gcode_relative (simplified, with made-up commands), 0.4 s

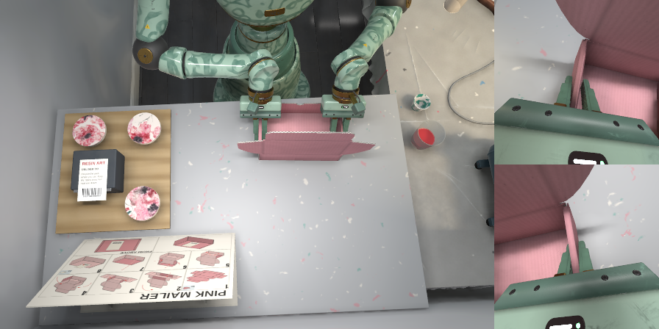R 474 -101 35, 64 -11 -76, -19 -98 -1, 9. L 516 116 45, 62 -13 -77, -20 -98 1, 18. Base. Camera 820 -189 1086, -25 3 -97, 18 98 -1

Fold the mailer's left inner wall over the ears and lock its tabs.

T1 G91 G1 X0.0 Y0.0 Z0.0 A0.0 B0.0 C0.0 S7.6
T2 G91 G1 X0.1 Y0.1 Z0.4 A-0.7 B0.2 C-0.2 S15.3
